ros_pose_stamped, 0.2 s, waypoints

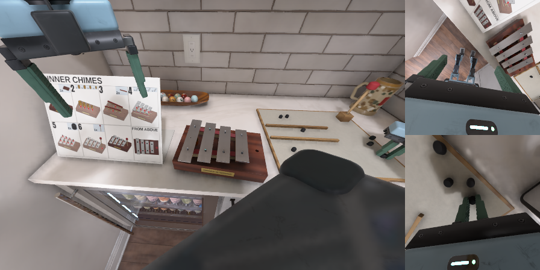R 82 -793 27, 0 0 -100, -94 -34 0, 15. L 433 -6 318, 0 0 -100, 0 -100 0, 110. Base. Camera 166 -41 438, 61 -36 -71, -51 -86 0
right_pose: {position: {x: 0.0824, y: -0.7932, z: 0.0269}, orientation: {x: -0.817, y: 0.576, z: -0.002, w: 0.001}}
right_gripper: {position: 0.0151}
left_pose: {position: {x: 0.4326, y: -0.0056, z: 0.3183}, orientation: {x: 1.000, y: 0.001, z: 0.000, w: 0.000}}
left_gripper: {position: 0.1100}
base: {forward: 0.0000, left: 0.0000, turn_left: 0.000}

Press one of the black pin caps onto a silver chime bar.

right_pose: {position: {x: 0.0876, y: -0.7858, z: 0.0642}, orientation: {x: -0.817, y: 0.576, z: -0.005, w: 0.002}}
right_gripper: {position: 0.0083}
left_pose: {position: {x: 0.4324, y: -0.0055, z: 0.3184}, orientation: {x: 1.000, y: 0.001, z: 0.000, w: 0.001}}
